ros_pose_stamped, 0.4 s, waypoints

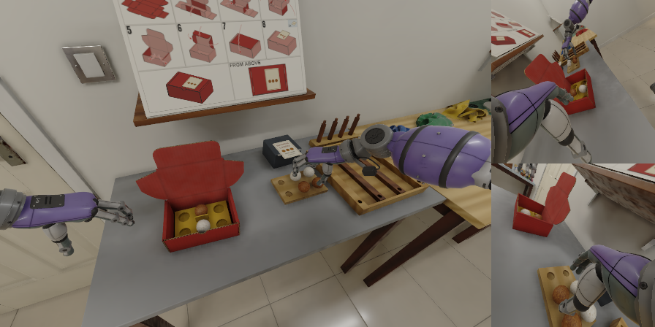R 527 -331 83, 11 12 -99, 65 74 17, 65, tips 15 7 125, 24 87 125, 6 87 125, -10 40 66. L 438 230 146, 2 -7 -100, -34 94 -8, 96, tips 15 12 123, 24 -106 124, 6 -106 125, -10 -40 67. Base. Head -15 42. Camera 164 -22 530, 72 -19 -67, -26 -97 0
right_pose: {position: {x: 0.5270, y: -0.3311, z: 0.0831}, orientation: {x: 0.348, y: 0.933, z: 0.078, w: 0.032}}
right_gripper: {position: 0.0650}
right_thumb: {thumb_x: 0.0152, thumb_y: 0.0068, thumb_z: 0.1247}
right_index: {index_x: 0.0241, index_y: 0.0871, index_z: 0.1254}
right_middle: {middle_x: 0.0065, middle_y: 0.0867, middle_z: 0.1253}
right_ring: {ring_x: -0.0099, ring_y: 0.0401, ring_z: 0.0659}
left_pose: {position: {x: 0.4376, y: 0.2296, z: 0.1456}, orientation: {x: -0.171, y: 0.984, z: -0.039, w: 0.004}}
left_gripper: {position: 0.0960}
left_thumb: {thumb_x: 0.0149, thumb_y: 0.0122, thumb_z: 0.1230}
left_index: {index_x: 0.0237, index_y: -0.1058, index_z: 0.1241}
left_middle: {middle_x: 0.0064, middle_y: -0.1060, middle_z: 0.1250}
left_ring: {ring_x: -0.0099, ring_y: -0.0403, ring_z: 0.0666}
base: {forward: 0.0000, left: 0.0000, turn_left: 0.000}
head: {pan: -0.262, tilt: 0.732}

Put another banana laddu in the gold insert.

right_pose: {position: {x: 0.5305, y: -0.3301, z: 0.0561}, orientation: {x: 0.349, y: 0.934, z: 0.077, w: 0.033}}
right_gripper: {position: 0.0569}
right_thumb: {thumb_x: 0.0152, thumb_y: 0.0108, thumb_z: 0.1247}
right_index: {index_x: 0.0241, index_y: 0.0821, index_z: 0.1254}
right_middle: {middle_x: 0.0065, middle_y: 0.0817, middle_z: 0.1253}
right_ring: {ring_x: -0.0099, ring_y: 0.0401, ring_z: 0.0654}
left_pose: {position: {x: 0.4377, y: 0.2295, z: 0.1455}, orientation: {x: -0.171, y: 0.984, z: -0.038, w: 0.004}}
left_thumb: {thumb_x: 0.0150, thumb_y: 0.0124, thumb_z: 0.1225}
left_index: {index_x: 0.0237, index_y: -0.1060, index_z: 0.1240}
left_middle: {middle_x: 0.0064, middle_y: -0.1062, middle_z: 0.1250}
left_ring: {ring_x: -0.0099, ring_y: -0.0403, ring_z: 0.0665}
base: {forward: 0.0000, left: -0.0001, turn_left: 0.000}
